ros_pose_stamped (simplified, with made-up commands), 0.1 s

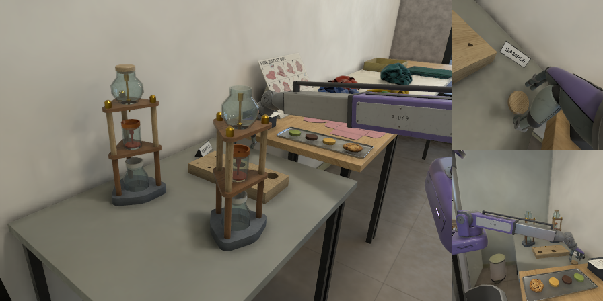R 760 -420 45, 0 0 -100, 99 -17 0, 70, tips 15 5 122, 24 90 123, 6 90 123, -9 32 78, -19 32 70. Base. Camera 355 849 587, 32 -86 -40, -93 -36 2
pose: {position: {x: 0.7603, y: -0.4199, z: 0.0451}, orientation: {x: 0.766, y: 0.643, z: 0.001, w: 0.001}}
gripper: {position: 0.0697}
thumb: {thumb_x: 0.0146, thumb_y: 0.0053, thumb_z: 0.1217}
index: {index_x: 0.0241, index_y: 0.0899, index_z: 0.1226}
middle: {middle_x: 0.0063, middle_y: 0.0901, middle_z: 0.1228}
ring: {ring_x: -0.0088, ring_y: 0.0316, ring_z: 0.0779}
little: {little_x: -0.0186, little_y: 0.0323, little_z: 0.0700}
base: {forward: 0.0000, left: 0.0000, turn_left: 0.000}

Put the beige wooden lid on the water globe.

pose: {position: {x: 0.7608, y: -0.4183, z: 0.0314}, orientation: {x: 0.765, y: 0.644, z: 0.001, w: 0.001}}
gripper: {position: 0.0696}
thumb: {thumb_x: 0.0145, thumb_y: 0.0054, thumb_z: 0.1219}
index: {index_x: 0.0240, index_y: 0.0898, index_z: 0.1226}
middle: {middle_x: 0.0062, middle_y: 0.0900, middle_z: 0.1231}
ring: {ring_x: -0.0089, ring_y: 0.0316, ring_z: 0.0774}
little: {little_x: -0.0183, little_y: 0.0325, little_z: 0.0705}
base: {forward: 0.0000, left: -0.0002, turn_left: 0.000}
